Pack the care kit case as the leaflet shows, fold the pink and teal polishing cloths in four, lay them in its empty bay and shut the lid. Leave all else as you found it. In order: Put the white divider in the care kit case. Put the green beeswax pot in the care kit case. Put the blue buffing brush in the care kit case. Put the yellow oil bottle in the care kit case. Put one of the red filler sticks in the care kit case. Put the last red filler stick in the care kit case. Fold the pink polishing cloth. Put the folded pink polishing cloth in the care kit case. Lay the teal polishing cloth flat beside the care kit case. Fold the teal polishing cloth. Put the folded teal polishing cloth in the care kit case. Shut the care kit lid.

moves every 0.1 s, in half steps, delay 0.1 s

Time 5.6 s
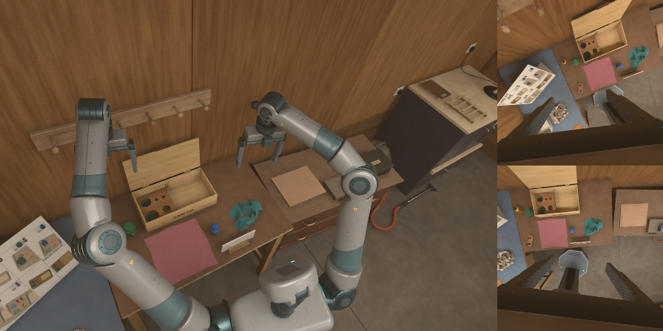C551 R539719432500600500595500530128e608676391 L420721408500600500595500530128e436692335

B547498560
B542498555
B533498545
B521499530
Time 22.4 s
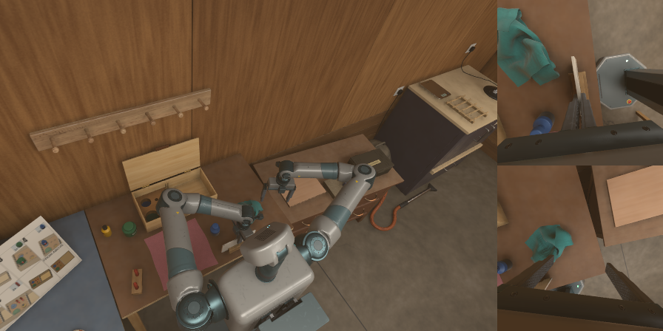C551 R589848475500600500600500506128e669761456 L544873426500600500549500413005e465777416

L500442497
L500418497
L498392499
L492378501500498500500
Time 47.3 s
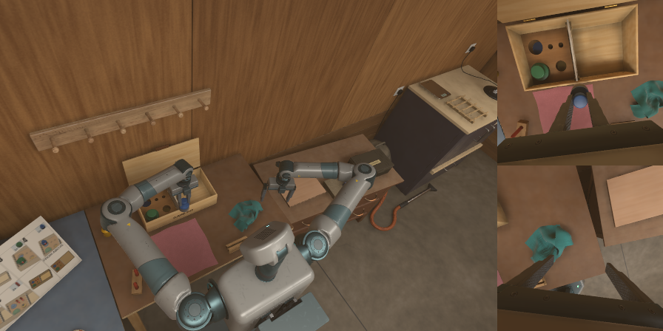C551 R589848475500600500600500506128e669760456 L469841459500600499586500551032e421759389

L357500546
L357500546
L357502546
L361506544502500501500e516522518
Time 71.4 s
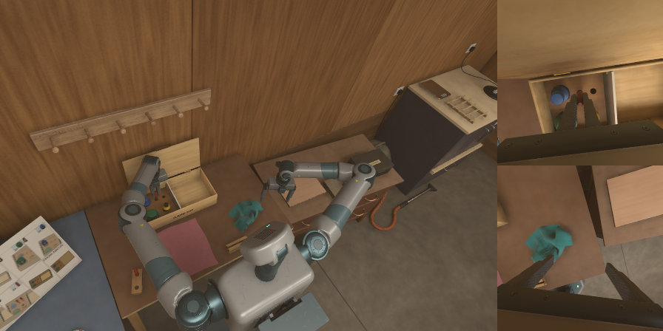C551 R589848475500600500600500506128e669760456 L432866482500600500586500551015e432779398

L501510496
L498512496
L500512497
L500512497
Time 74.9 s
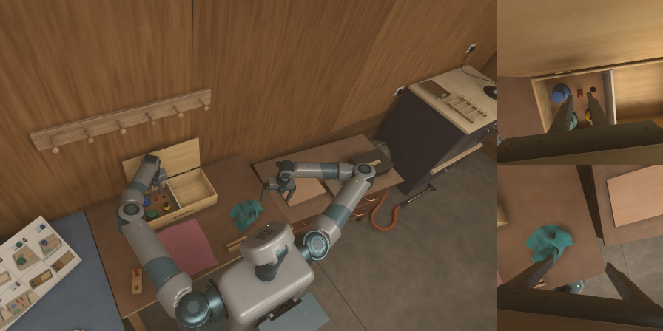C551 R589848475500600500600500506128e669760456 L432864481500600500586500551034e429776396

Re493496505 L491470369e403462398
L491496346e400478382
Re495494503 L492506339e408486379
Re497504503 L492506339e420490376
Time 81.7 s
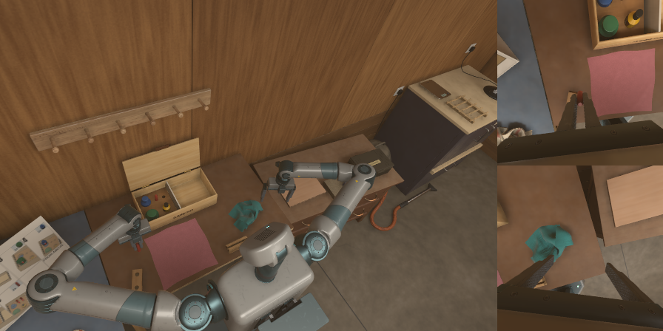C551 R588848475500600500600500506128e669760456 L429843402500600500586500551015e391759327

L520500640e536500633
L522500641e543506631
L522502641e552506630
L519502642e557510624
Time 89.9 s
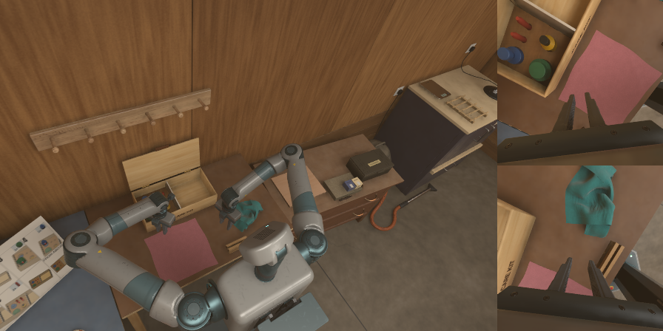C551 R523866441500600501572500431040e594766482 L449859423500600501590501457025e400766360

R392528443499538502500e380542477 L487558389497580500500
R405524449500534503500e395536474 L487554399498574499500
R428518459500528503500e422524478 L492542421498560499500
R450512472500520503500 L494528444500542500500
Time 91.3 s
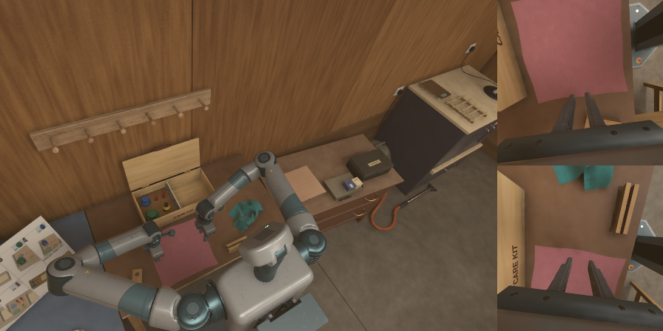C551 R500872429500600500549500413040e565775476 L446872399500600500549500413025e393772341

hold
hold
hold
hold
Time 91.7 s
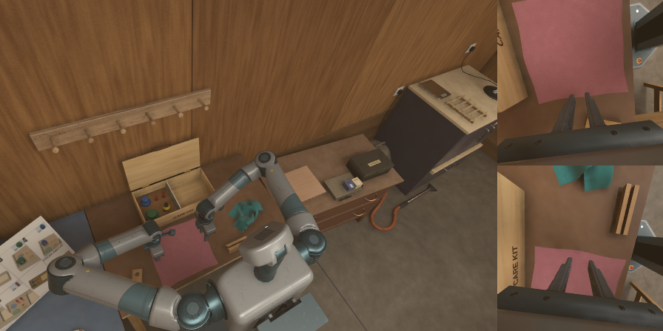C551 R500872430500600500549500413040e565775476 L446872400500600500549500413025e393772341

R504510498 L503510497500500500515
R505522497 L503522497
R505540497 L502540494
R505550497500502500500 L502550494499502502500
R505550497 L502550494
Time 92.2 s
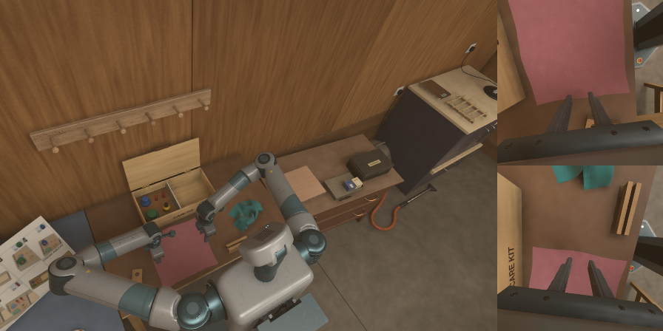C551 R500875429500600500549500413040e565777475 L446875399500600500549500413040e393775342

R504544498 L501544498
R503534500 L503534500e504516511
R503530500 L503528500
hold
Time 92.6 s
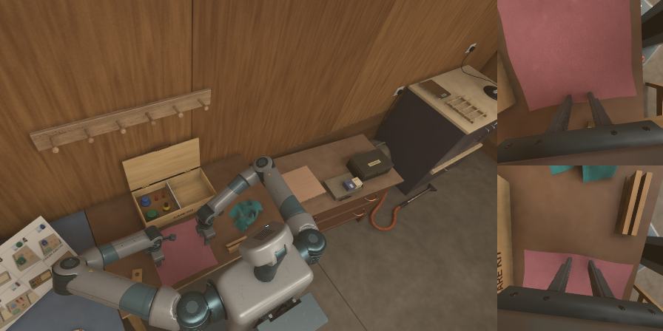C551 R501883429500600500548500412040e564783475 L446883399500600500548500412040e394779343

R504508498 L501508498
hold
hold
R504504498500500500492 L501504498500500500492
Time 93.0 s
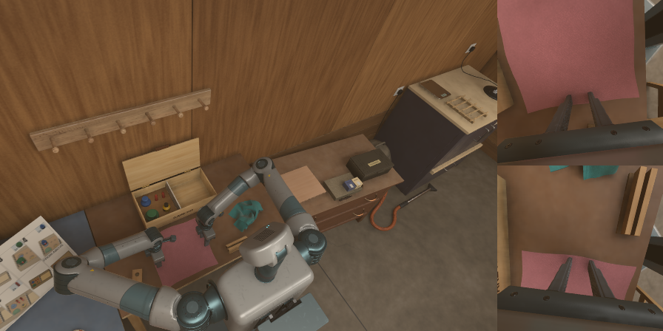C551 R501885429500600500548500413040e564785474 L446885399500600500548500412040e394780344

hold
L501504498500500500492
R503504500500500500492 L503504497500498500492
L501504498500498500492
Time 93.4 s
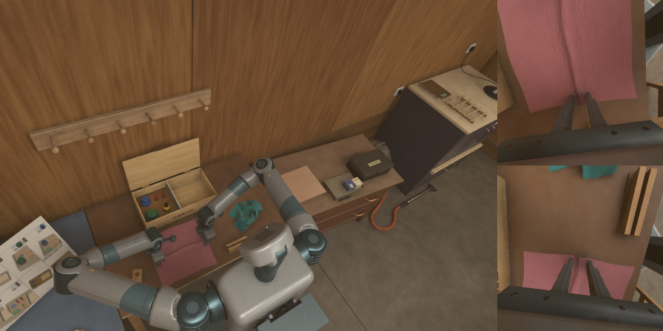C551 R501885429500600500548500412025e564785474 L446885399500600500548500412025e394780344

R503504500500500500492 L501504498500500500492
L501504498500500500492
R503504500500500500493 L503504497500500500493
L503504497500500500495
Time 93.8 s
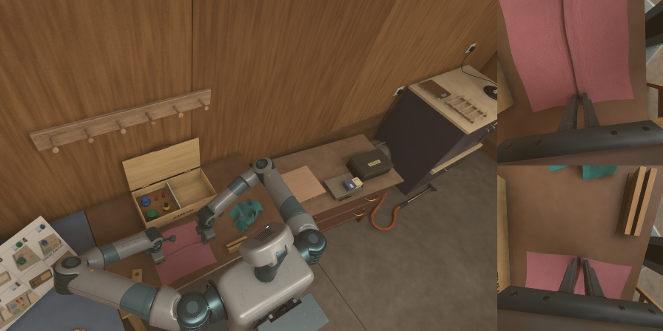C551 R501885429500600500548500412011e564785474 L446885399500600500548500412011e394780344

R503504500500500500496
L501504498500500500497
R503504500500500500497
hold
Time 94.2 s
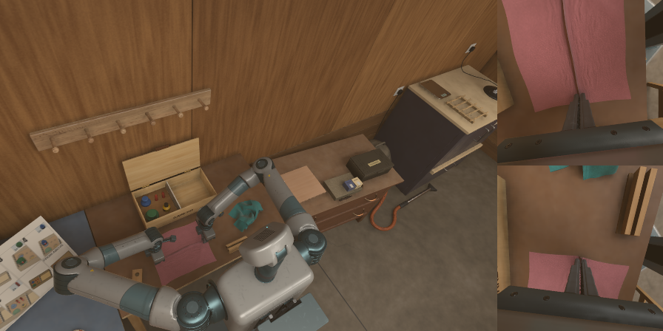C551 R501885429500600500548500412003e564785474 L446885399500600500548500412003e394780344

hold
L501504498500500500497
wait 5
R504490498 L503490497498500499500
R505474497498500499500 L504472495
R506440492496500499500 L505440491495500496500
R510410488493500497500e508440509 L509408486493500497500
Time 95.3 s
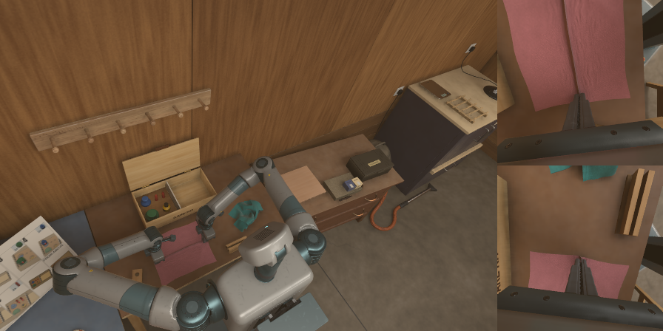C551 R501883429501600500548499412003e565784475 L446883399501600500548500412002e394779343

R517388475491500495500e508424509 L517386473489500494500
R527382460488498493500 L526382459485498493500
R539390439483498489500e506454505 L536390437482498490500e495440481
R549404421480498486500e505456504 L547404420478498490500e495450478
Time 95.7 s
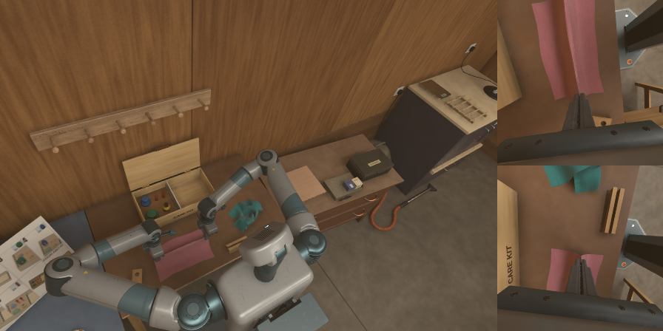C551 R504865424503600494549494413003e566773476 L449865394504600494549493413002e393770340

R557424405477498487500e502470501 L557422402474498487500e498460480
R565438395477498487500 L564440390473498486500
R568448388476498485500 L568448382471498484500
R567458389477498487500 L566458384473498486500
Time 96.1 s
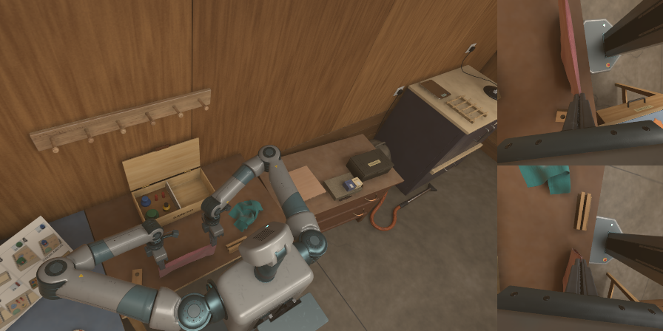C551 R513852408510598482549479415003e567766476 L458852378512598481548478415002e392762335

R556488406482498490500 L558486400478498490500
R544526427489498494500 L546520421485498493500
R526564459497498497500e481552492 L529558452494498498500e501538506
R510584488504500501500e484556492 L512580482502500501500
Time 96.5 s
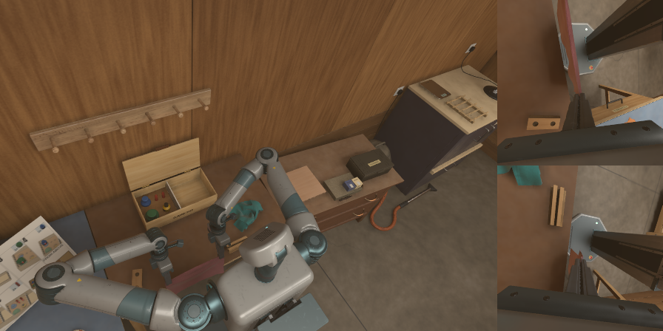C551 R522851393515595473548469418003e564769476 L467850362518594470548466419002e391763332

R487590526512500507500e494546495 L489588520512500507500
R469584557520500514500e500532497 L471586551518500512500
R452570587526500516500e504514501 L453572583527500517500
R443556605530500517500e504504501 L441558601530500520500
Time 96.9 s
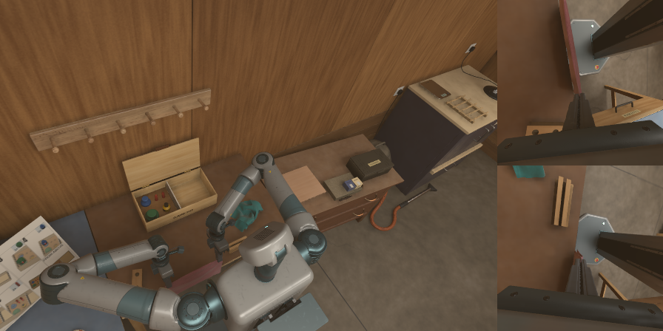C551 R519865398512597480550477416003e562777475 L465864365514596476549472417002e391770334

R434546616532500518500e505494504 L432546615535500521500
R431542619532500518500 L431542619535500521500
R431540622533500519500 L430542621535500521500
R431538622533500519500 L429540622535500521500
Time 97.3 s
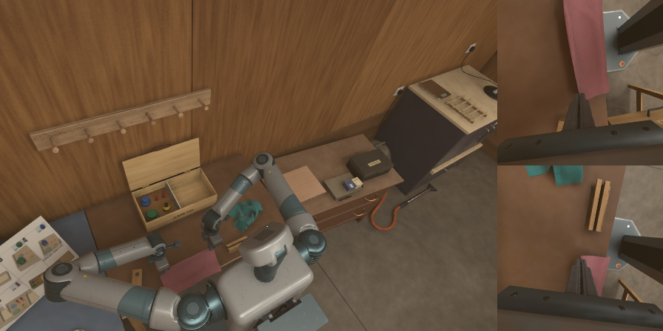C551 R508873416502600497551496414003e563777475 L454873384503600495551494414002e392774336

R431538622533500519500 L429540622535500521500e507520523
R434538619530500520500 L430538618535500521500
R440534608527500517500e497514497 L437532606530500520500
R448528592523500513500e493510497 L447528591524500515500
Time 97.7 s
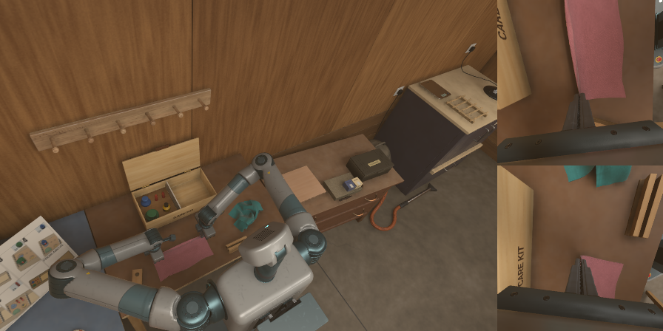C551 R496879436492599514550516415003e563778475 L442879405492599513551515415002e393777340

R463520571518500510500 L460520568517500511500
R472512550512500507500 L471514548512500507500
R486508530 L484508526
R496504515
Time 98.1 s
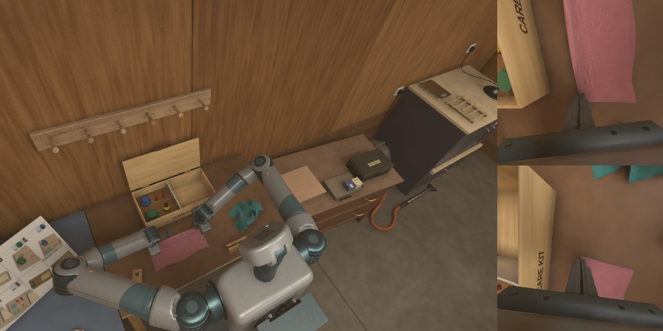C551 R489883448486596523549526417003e562779474 L435883416487597523549526417002e394780343

L499500504
hold
hold
hold
R503500500500500500524 L501498498499500502524
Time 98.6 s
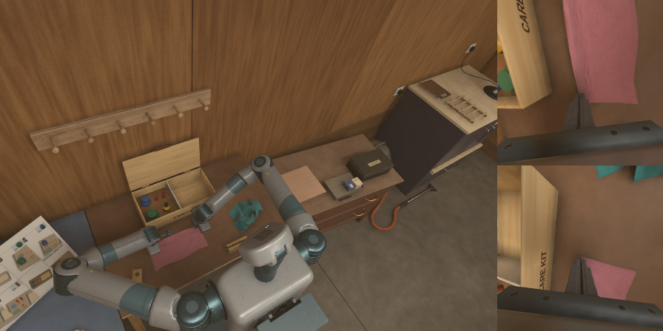C551 R489883449486596523549527417003e562780474 L435883417487596524549527417002e394781343

R502500501 L502498501
R497498510 L497496510500500500500
R491496521 L491496521
R483482533 L480482530
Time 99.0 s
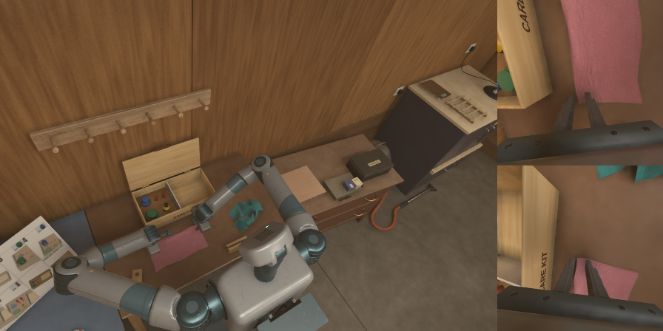C551 R488883450486596523549527417027e562780474 L434883418486596523549527417026e394780344

R483466537500496500500 L479468532500498500500
R483446527498482496500 L494446513503484497500
R487436510496462492500 L519434487503464493500
R483448489491440485500 L551444456506440487500e496490489
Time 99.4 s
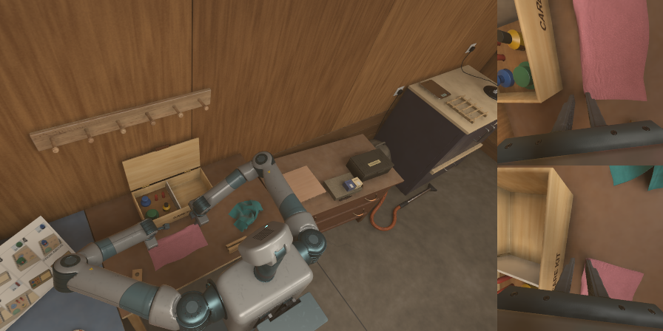C551 R485878455486597522554526420027e563776475 L431878422487596523553527420026e394778345

R480470474490422481500 L577466437507422482500
R477490465486410479500 L592484428508412478500
R474496466488406477500 L598492430509406476500
R471498463488404477500 L599496444510406478500
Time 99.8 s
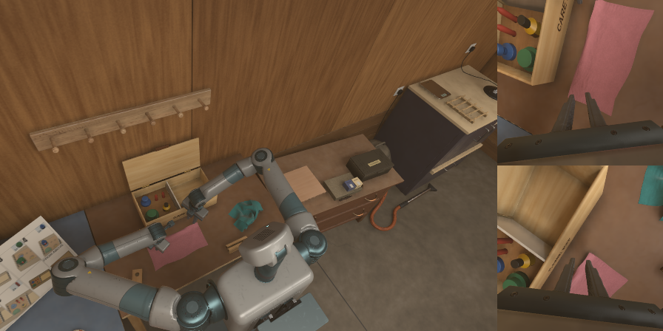C551 R482873451490599510586514451027e560769474 L444872412487597521585522453026e394779342

R466496457489404478500 L604498458513406477500e522560539
R453500444491404485500 L607502479518406478500
R439500435495404491500 L608506497521408481500
R433502430498412496500 L600508510521416484500
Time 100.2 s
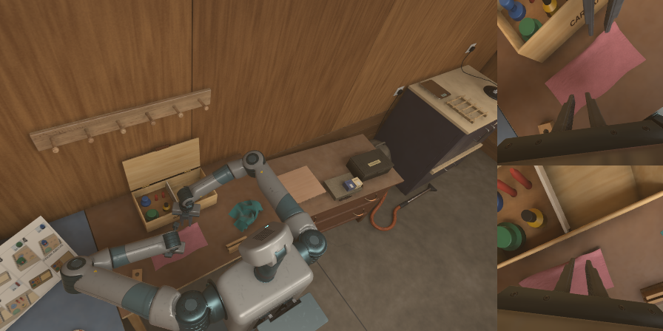C551 R475872443499600501600501505027e550770470 L461872405487597523599511507026e397789347

R435502437501424498500e424512451 L587508514520428488500
R451502450500444500500 L565506512515448491500
R467502465500462500500 L545502508511464493500
L525500505
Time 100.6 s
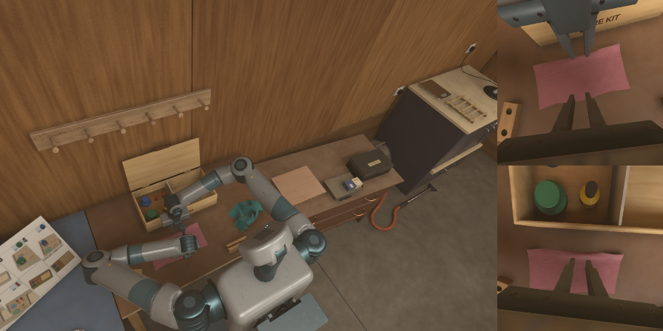C551 R464873433500600500589500546027e538772462 L475873407484595527589502546026e406803359

hold
R500498497500498503500
hold
hold
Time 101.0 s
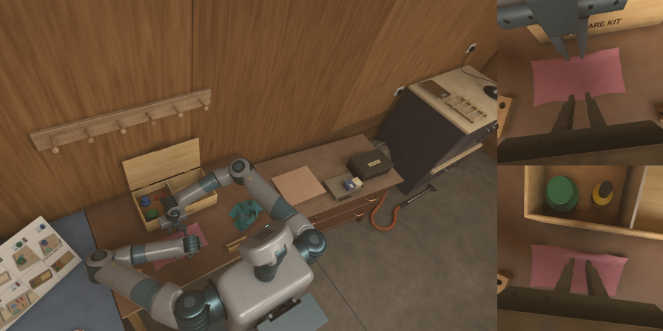C551 R462873432500600500586500551027e535772460 L476873408484595528586500551026e408806361

R503496500500500500500
hold
R503498500
R502504501500500500518 L503502500500500500518
R499514502 L502510501
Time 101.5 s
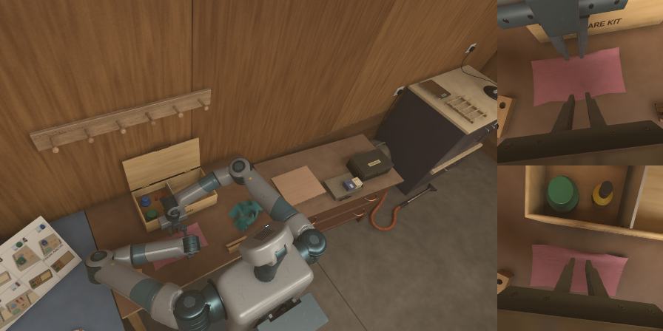C551 R462873432500600500586500551027e536772460 L476873408484595528586500551026e408806361

R497526503 L497524503500498500500
R496540505 L495538506
R496546505500498500500 L495544506502498501500e503518493
R500544503 L497542503
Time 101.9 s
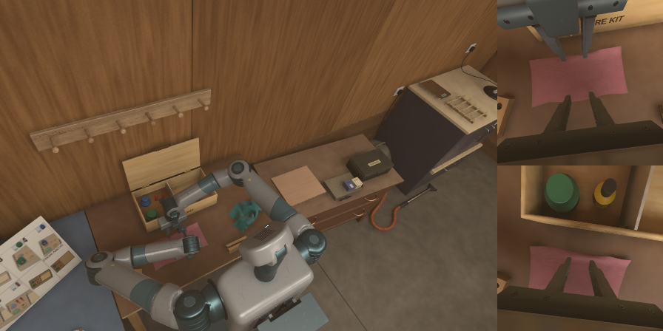C551 R462877432500600500586500551045e535775459 L476877408484595528586500551044e408808360

R502536501 L500534503
R503528500 L503526500
R501520498 L503518500
hold
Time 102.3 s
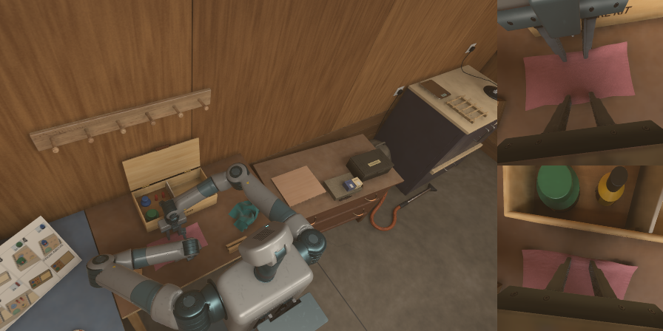C551 R461884433500600500586500552045e534781458 L475883409483595528586500552044e409811359

hold
hold
R501504498500500500492 L501506498500500500492
hold
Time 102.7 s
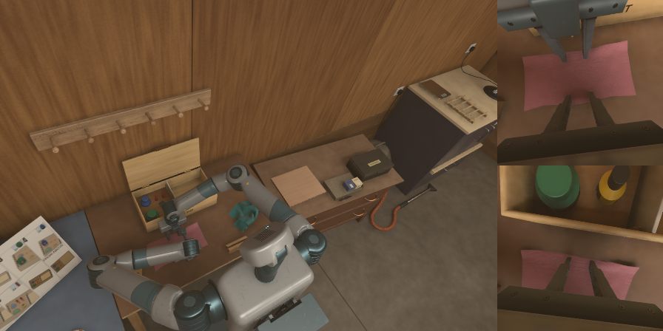C551 R461885433500600500586500552045e534781458 L475884409483594528586500552044e409811359

L501504498498500499492
R503504500500500500492
L503504500498500499492
R503504500500500500492
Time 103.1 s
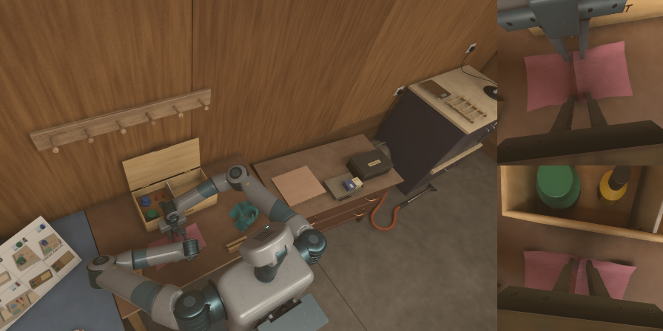C551 R461885433500600500586500552030e534781458 L475884409483594528586500551029e409811358

L503504500500500500492
R503504500500500500492
L501504498500500500494
R503504500500500500494
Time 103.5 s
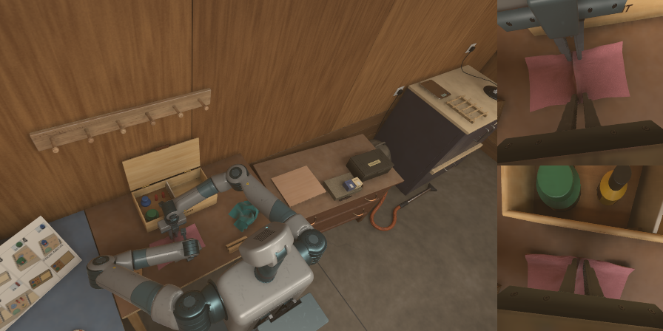C551 R461885433500600500586500552016e534781458 L475884409483594528586500551014e409811359

L503504500500500500497
R503504500500500500496
L503504500500500500497
hold
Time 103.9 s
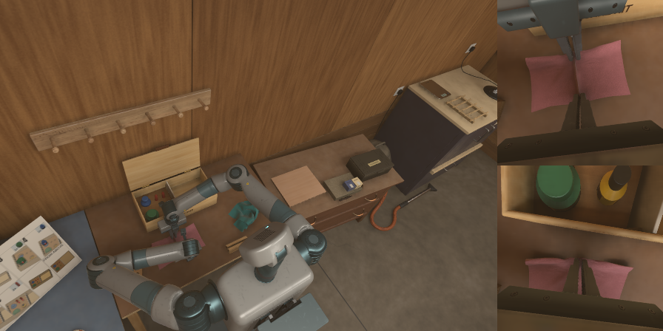C551 R461885433500600500586500552008e534781458 L475884409483594528586500551005e409811358

hold
R503504500502500501497
hold
hold
R503504500500500500500
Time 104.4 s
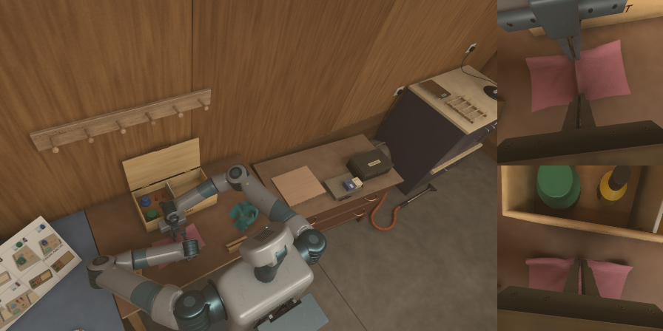C551 R461885433500600500586500552007e534781458 L475884409483594528586500551004e409811358

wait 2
R503492500 L503492500
R503476503 L502476501
R502444504500500500497 L500446503
R501412506 L500416503e490446522
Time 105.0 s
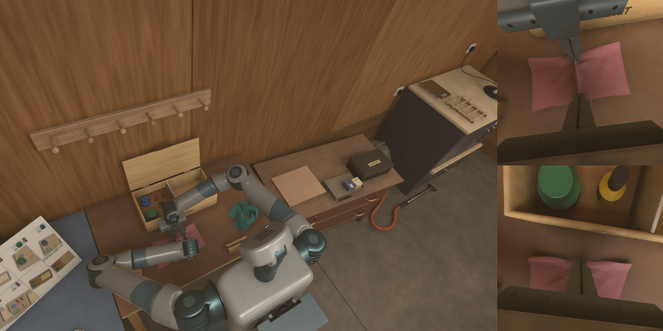C551 R461883433500600500586500552003e534781458 L475882409483594529586500551004e409811359

R500388503 L500394503
R501378506502502501497 L501384506
R501372511e515418510 L501380508
R503370518502502501500e516416508 L502376517
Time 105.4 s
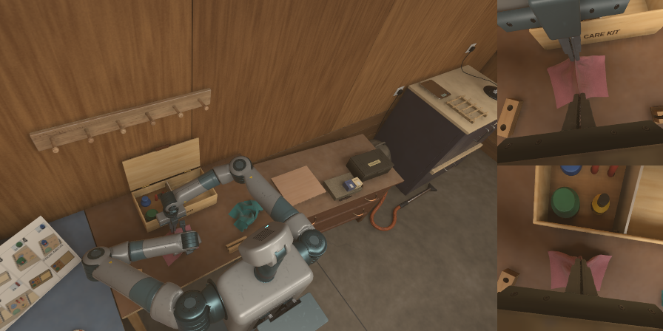C551 R461865434500600500586500551003e536770460 L474865410483594529586499551004e407801362

R507370529505500504500 L506376528502500504500
R512370543509500505500 L512376543506500505500e514406553
R516374562511500506500 L516382562511502509500e522388562
R517380581512500507500 L517388584514500509500e526388560
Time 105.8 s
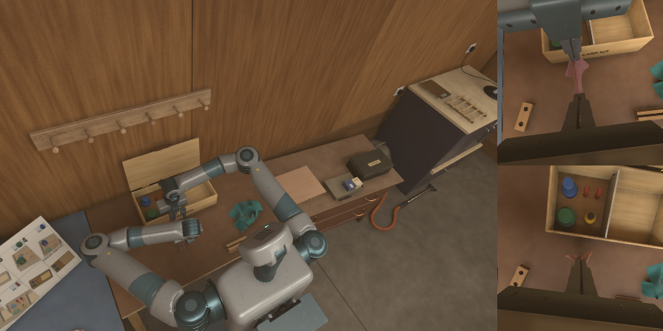C551 R461844439498600504586500551003e540755462 L475844416482593531586500551004e407787369

R511402604512500507500 L511410604512500507500e528408551
R500430621511500506500 L500434621509500505500
R487460634 L486464631
R479482640 L479484637
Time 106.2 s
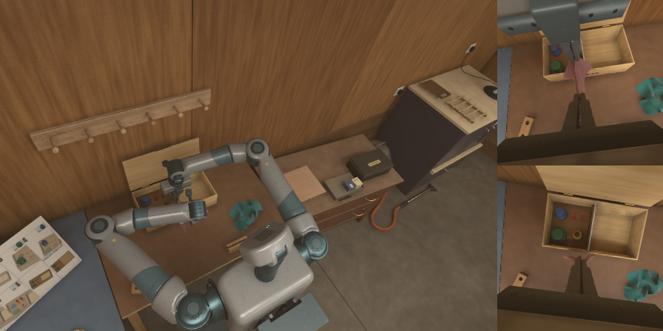C551 R463829454494599509586500551003e548745465 L476830431478591536586500551004e412770379

R475498642 L473498638
R472502642 L472502639
R473506638 L473506635e534504538
R476510630502502501500 L473510628e538518539
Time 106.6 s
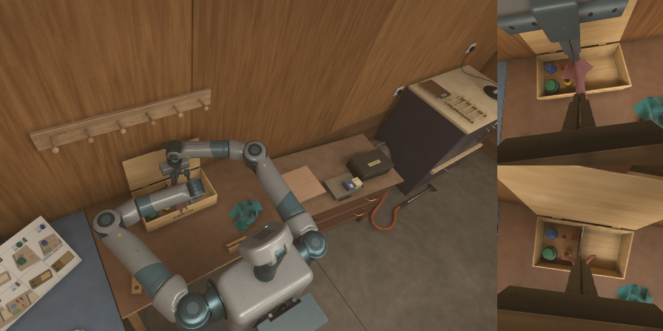C551 R458827481494599509586500551003e547750466 L472829458478591536586500551004e416770384

R482536601498502499500 L478534600498500499500e533536535
R487564570497502497500 L484564570494500498500
R492590535494500495500 L491592536491500495500
R496594517492500494500 L496596517489502494500
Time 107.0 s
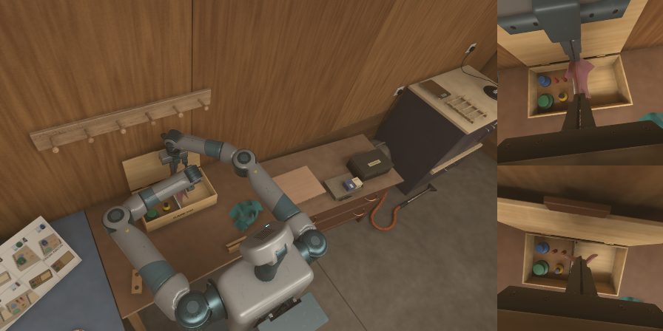C551 R454835498496600506586501550003e537759461 L468835475479592534586501551004e422774391

R504590508492500494500 L504592508489500494500
R513584503492500494500 L514582509491500495500
R528568510 L530570514494500495500
R545556518 L543560520e543534530
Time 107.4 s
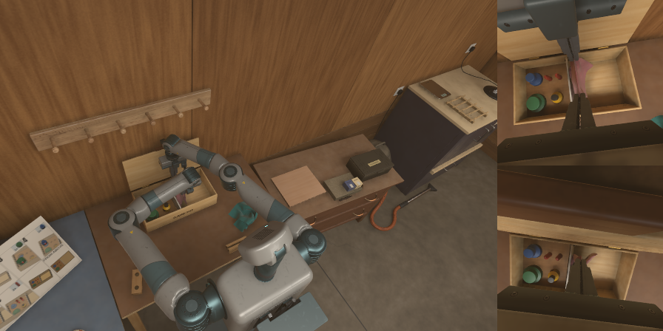C551 R454850501500600500586500551003e525773451 L469850478483594529586500551004e426783393

R560548528 L554554526
R566550530 L558556530
R564556529 L558562527
R559562525 L552568524
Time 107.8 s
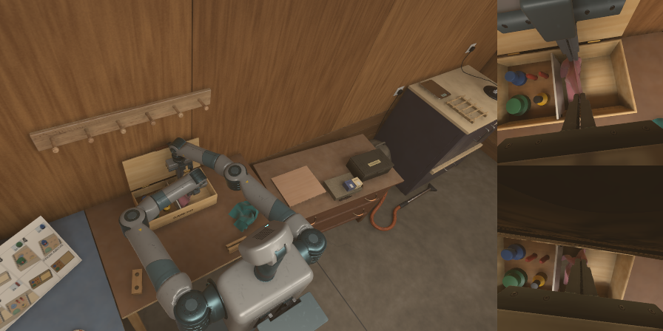C551 R463860506500600500586500551003e531778456 L477859483484595528586500551004e433788398

R555564524 L551570523
R555566524500500500500 L551570523
R555564524 L551568523
R552560525 L549564522e562536525
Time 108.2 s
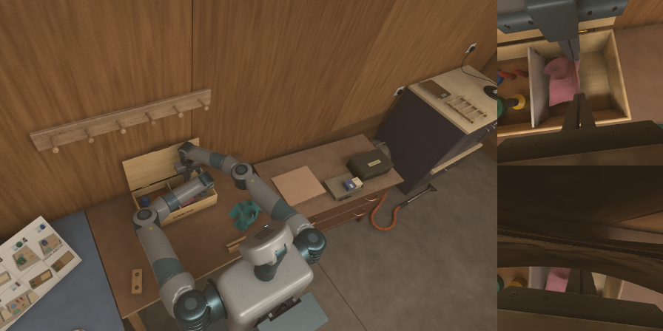C551 R472871511500600500586500551003e539783462 L486870487484595527586500551004e443795402

R548552521 L543556520
R540538517 L536542516
R528522510 L525526510
L514514501
